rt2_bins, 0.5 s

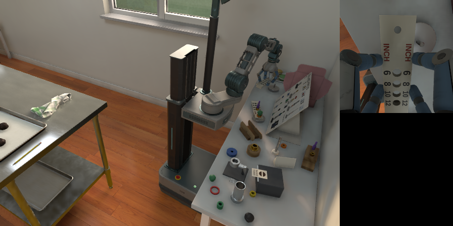R 261 543 80, 0 0 -100, 48 -88 0, 71, tips 0 -44 156, 48 0 157, 0 47 157, -45 0 157. Base. Camera 542 -1236 1017, -43 67 -61, 84 55 0

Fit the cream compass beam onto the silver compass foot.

0 137 119 126 128 128 128 165 128 128 128 128 129 128 128 128 128 128 129 128 128 128 128
